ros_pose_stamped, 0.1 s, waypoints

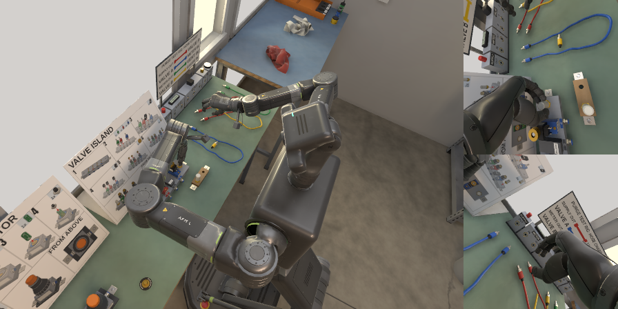R 448 -396 108, 44 -19 -88, 89 25 39, 29, tips 14 25 124, 24 68 126, 6 68 125, -10 40 66, -21 39 59. L 428 -117 66, -14 32 -94, -39 85 35, 17, tips 17 -32 124, 23 -63 124, 6 -65 125, -10 -43 56, -22 -41 51. Base. Camera 92 487 1065, 14 -59 -79, -89 -43 17
right_pose: {position: {x: 0.4482, y: -0.3956, z: 0.1077}, orientation: {x: 0.610, y: 0.753, z: 0.069, w: 0.238}}
right_gripper: {position: 0.0287}
right_thumb: {thumb_x: 0.0144, thumb_y: 0.0247, thumb_z: 0.1244}
right_index: {index_x: 0.0241, index_y: 0.0683, index_z: 0.1258}
right_middle: {middle_x: 0.0060, middle_y: 0.0685, middle_z: 0.1253}
right_ring: {ring_x: -0.0095, ring_y: 0.0401, ring_z: 0.0656}
right_little: {little_x: -0.0213, little_y: 0.0393, little_z: 0.0593}
left_pose: {position: {x: 0.4280, y: -0.1171, z: 0.0656}, orientation: {x: 0.208, y: -0.962, z: -0.172, w: 0.037}}
left_gripper: {position: 0.0175}
left_thumb: {thumb_x: 0.0167, thumb_y: -0.0315, thumb_z: 0.1238}
left_index: {index_x: 0.0234, index_y: -0.0628, index_z: 0.1245}
left_middle: {middle_x: 0.0063, middle_y: -0.0652, middle_z: 0.1248}
left_ring: {ring_x: -0.0099, ring_y: -0.0425, ring_z: 0.0560}
left_little: {little_x: -0.0219, little_y: -0.0414, little_z: 0.0511}
base: {forward: 0.0000, left: 0.0000, turn_left: 0.000}

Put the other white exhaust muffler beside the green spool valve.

right_pose: {position: {x: 0.4479, y: -0.3956, z: 0.1080}, orientation: {x: 0.610, y: 0.752, z: 0.069, w: 0.239}}
right_gripper: {position: 0.0292}
right_thumb: {thumb_x: 0.0145, thumb_y: 0.0246, thumb_z: 0.1242}
right_index: {index_x: 0.0239, index_y: 0.0687, index_z: 0.1253}
right_middle: {middle_x: 0.0060, middle_y: 0.0683, middle_z: 0.1253}
right_ring: {ring_x: -0.0095, ring_y: 0.0401, ring_z: 0.0657}
right_little: {little_x: -0.0209, little_y: 0.0393, little_z: 0.0585}
left_pose: {position: {x: 0.4282, y: -0.1170, z: 0.0658}, orientation: {x: 0.441, y: -0.880, z: -0.157, w: 0.077}}
left_gripper: {position: 0.0159}
left_thumb: {thumb_x: 0.0172, thumb_y: -0.0332, thumb_z: 0.1230}
left_index: {index_x: 0.0235, index_y: -0.0628, index_z: 0.1245}
left_middle: {middle_x: 0.0063, middle_y: -0.0653, middle_z: 0.1248}
left_ring: {ring_x: -0.0100, ring_y: -0.0424, ring_z: 0.0561}
left_little: {little_x: -0.0216, little_y: -0.0414, little_z: 0.0511}
